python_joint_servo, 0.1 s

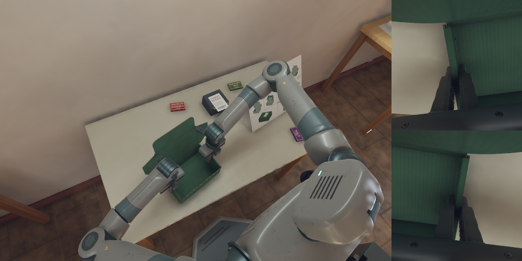R joints 88 28 -122 116 72 -62 91, 479 -123 47, 0 0 -100, 3 -100 0, 9. L joints 56 34 -81 117 60 -93 82, 473 122 39, 1 -1 -100, 3 -100 1, 9. Torso joints 769. Base. Camera 159 279 1149, 38 -35 -85, -62 -78 4
right.servo_j([1.537, 0.495, -2.122, 2.030, 1.262, -1.080, 1.593])
right.gripper.move(0.009)
left.servo_j([0.972, 0.588, -1.412, 2.041, 1.039, -1.618, 1.425])
left.gripper.move(0.009)
torso.move(0.769)
base.move(0.000, 0.000, 0.000)

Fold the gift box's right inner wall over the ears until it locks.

right.servo_j([1.524, 0.482, -2.142, 2.014, 1.239, -1.065, 1.603])
right.gripper.move(0.006)
left.servo_j([0.964, 0.588, -1.417, 2.028, 1.035, -1.609, 1.416])
left.gripper.move(0.007)
